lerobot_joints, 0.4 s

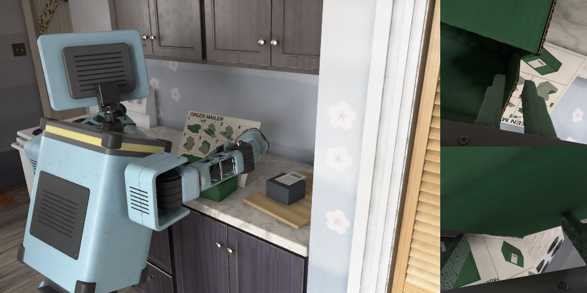R joints 110 11 -99 40 -30 80 -33, 604 -15 106, -30 75 -60, -67 28 69, 103. L joints 124 20 -121 134 -158 100 131, 482 92 113, 92 5 -39, -9 99 -8, 20. Torso joints 446. Base. Camera -639 -954 765, 76 55 -35, 58 -81 -3
{"right_j1.pos": 109.9, "right_j2.pos": 11.3, "right_j3.pos": -99.5, "right_j4.pos": 40.0, "right_j5.pos": -29.7, "right_j6.pos": 79.9, "right_j7.pos": -33.5, "right_grip.pos": 94, "left_j1.pos": 124.3, "left_j2.pos": 20.3, "left_j3.pos": -121.1, "left_j4.pos": 133.7, "left_j5.pos": -157.7, "left_j6.pos": 100.4, "left_j7.pos": 130.9, "left_grip.pos": 18, "t1.pos": 445.6, "forward.pos": 0.0, "left.pos": 0.0, "turn_left.pos": 0.0}

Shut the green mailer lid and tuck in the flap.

{"right_j1.pos": 109.9, "right_j2.pos": 11.5, "right_j3.pos": -99.6, "right_j4.pos": 40.0, "right_j5.pos": -29.5, "right_j6.pos": 79.8, "right_j7.pos": -33.7, "right_grip.pos": 94, "left_j1.pos": 139.6, "left_j2.pos": 38.9, "left_j3.pos": -112.1, "left_j4.pos": 134.6, "left_j5.pos": -120.2, "left_j6.pos": 72.7, "left_j7.pos": 105.1, "left_grip.pos": 0, "t1.pos": 445.9, "forward.pos": -0.2, "left.pos": 0.0, "turn_left.pos": 0.0}
